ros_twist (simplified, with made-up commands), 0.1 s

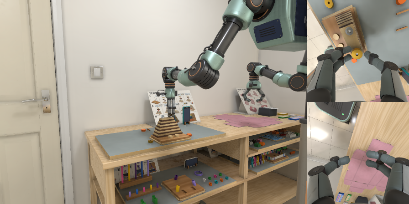R 422 -229 192, 0 0 -100, 87 50 0, 35, tips 0 -26 130, 12 26 131, -12 25 131. L 441 391 153, 0 0 -100, 97 -25 0, 30, tips 0 24 146, 12 -23 146, -12 -23 147. Base. Camera -496 835 326, 93 -34 -10, -34 -94 -2

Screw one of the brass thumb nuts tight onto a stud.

right_twist: {linear: {x: 0.000, y: 0.000, z: 0.000}, angular: {x: 0.00, y: 0.00, z: 0.00}}
right_gripper: {position: 0.035}
right_thumb: {thumb_x: 0.000, thumb_y: 0.000, thumb_z: 0.000}
right_index: {index_x: 0.000, index_y: 0.000, index_z: 0.000}
right_middle: {middle_x: 0.000, middle_y: 0.000, middle_z: 0.000}
left_twist: {linear: {x: -0.007, y: 0.000, z: 0.002}, angular: {x: 0.04, y: 0.01, z: -0.08}}
left_gripper: {position: 0.020}
left_thumb: {thumb_x: 0.000, thumb_y: -0.009, thumb_z: 0.000}
left_index: {index_x: 0.000, index_y: 0.000, index_z: 0.000}
left_middle: {middle_x: 0.000, middle_y: 0.010, middle_z: 0.000}
cmd_vel: {linear: {x: 0.000, y: 0.000}, angular: {z: 0.00}}
